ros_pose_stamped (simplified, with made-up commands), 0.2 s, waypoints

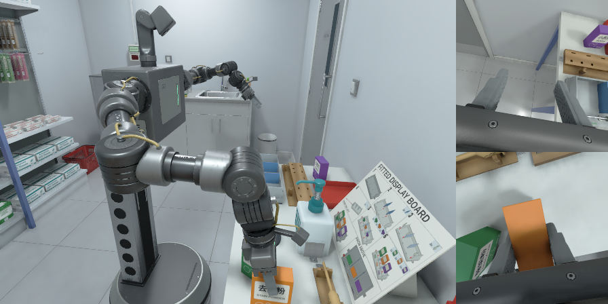R 577 -562 117, 26 1 -97, 2 -100 0, 40. L 472 549 289, 70 0 -72, 0 -100 0, 65. Base. Camera 544 -998 607, -15 91 -38, 99 17 1
right_pose: {position: {x: 0.5770, y: -0.5615, z: 0.1175}, orientation: {x: -0.991, y: -0.008, z: -0.132, w: 0.003}}
right_gripper: {position: 0.0395}
left_pose: {position: {x: 0.4724, y: 0.5494, z: 0.2891}, orientation: {x: -0.927, y: 0.000, z: -0.375, w: 0.002}}
left_gripper: {position: 0.0651}
base: {forward: 0.0000, left: 0.0000, turn_left: 0.000}

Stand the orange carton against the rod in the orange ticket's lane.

right_pose: {position: {x: 0.5684, y: -0.5392, z: 0.1674}, orientation: {x: -0.991, y: -0.006, z: -0.134, w: 0.022}}
right_gripper: {position: 0.0371}
left_pose: {position: {x: 0.4720, y: 0.5499, z: 0.2890}, orientation: {x: -0.927, y: 0.000, z: -0.375, w: 0.002}}
